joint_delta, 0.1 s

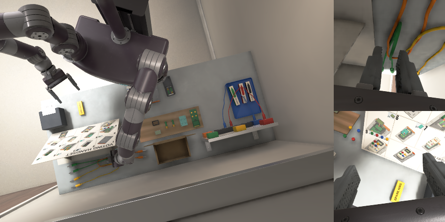R joints 58 8 54 130 -95 -49 148, 264 -195 288, 53 57 -63, 82 -52 23, 94. L joints -2 84 12 66 -83 -35 27, 553 44 44, 29 -58 -76, 89 45 0, 23. Torso joints 926. Base. Camera 303 312 1396, -8 -1 -100, -28 96 1

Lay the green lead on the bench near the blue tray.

L499497505501509501489477 B500500500
